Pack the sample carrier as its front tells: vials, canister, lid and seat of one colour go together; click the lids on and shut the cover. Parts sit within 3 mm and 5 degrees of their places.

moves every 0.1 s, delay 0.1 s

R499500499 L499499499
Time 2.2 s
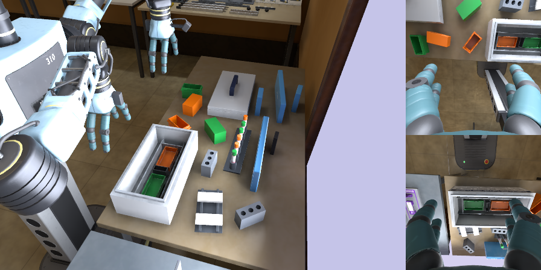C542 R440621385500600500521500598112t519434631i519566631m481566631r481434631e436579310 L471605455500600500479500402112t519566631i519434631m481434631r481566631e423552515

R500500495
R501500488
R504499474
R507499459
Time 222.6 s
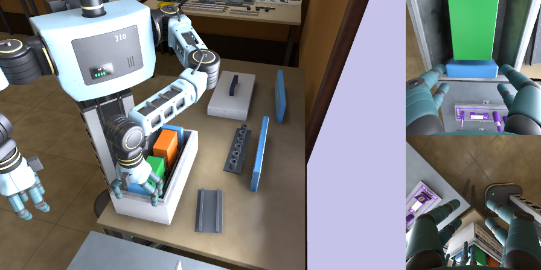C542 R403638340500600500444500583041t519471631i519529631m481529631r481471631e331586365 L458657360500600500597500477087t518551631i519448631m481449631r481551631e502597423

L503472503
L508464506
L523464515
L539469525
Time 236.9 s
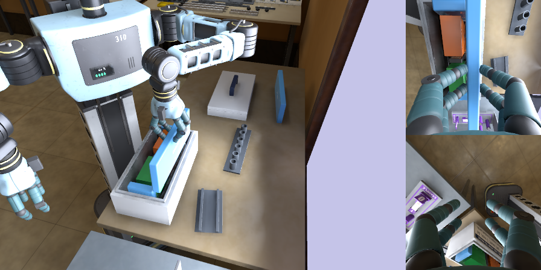C542 R403638340500600500444500583041t519471631i519529631m481529631r481471631e331587365 L479632392503600507597499475015t518516629i519485630m481485630r481516630e530583445

L499513500
hold
L500503501
hold
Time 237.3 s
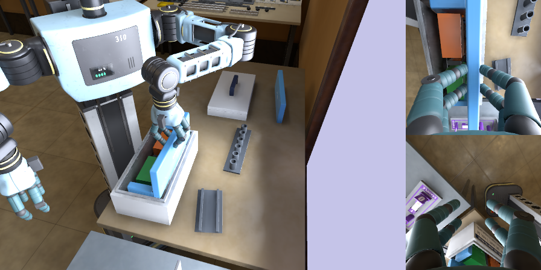C542 R403638340500600500444500583041t519471631i519529631m481529631r481471631e331587365 L479636392503599509597499475015t518516629i519485630m481485630r481516630e529586444

hold
hold
L500500500499500500500
L500502500498500500500
L500505501497500501500
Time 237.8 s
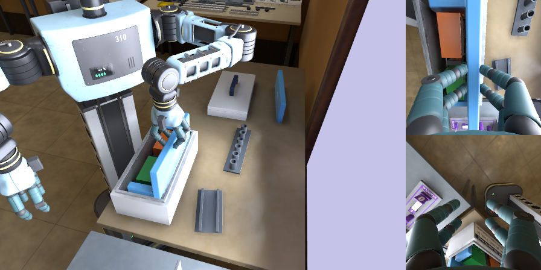C542 R403638340500600500444500583041t519471631i519529631m481529631r481471631e331587365 L479637392503600509597499475015t518516629i519485630m481485630r481516630e529586444

L500509503496500501500
L502515504496500501500
L503520504
L503516503498500500500
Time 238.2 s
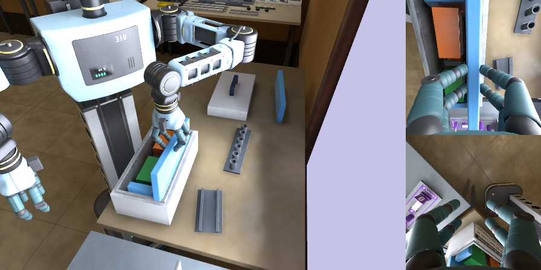C542 R403638340500600500444500583041t519471631i519529631m481529631r481471631e331587365 L479641392502600505597499475015t518516630i519485630m481485630r481516630e530588445

hold
L501505501
hold
R500500500
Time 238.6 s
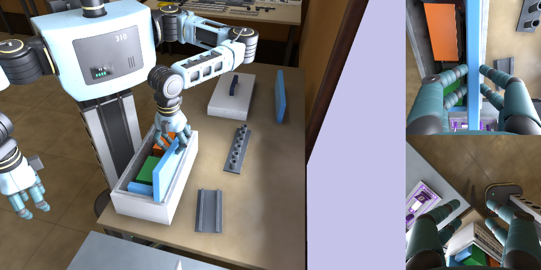C542 R403638340500600500444500583041t519471631i519529631m481529631r481471631e331587365 L480644393502600502597499475015t518516630i519485630m481485629r481516629e531590447

hold
L500502501
L500509501
L500517501
L500522501
